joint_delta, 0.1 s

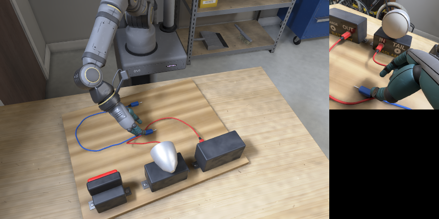R joints 22 38 -7 78 53 62 -46, 568 -92 77, -15 52 -84, 99 12 -10, 14, tips 13 21 104, 13 58 105, 5 37 62. Torso joints 493. Base. Camera 1035 -146 718, -62 17 -77, 24 97 2

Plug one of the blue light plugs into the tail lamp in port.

R519522502471495538481501t500500500i500500500m500500500 B500500500
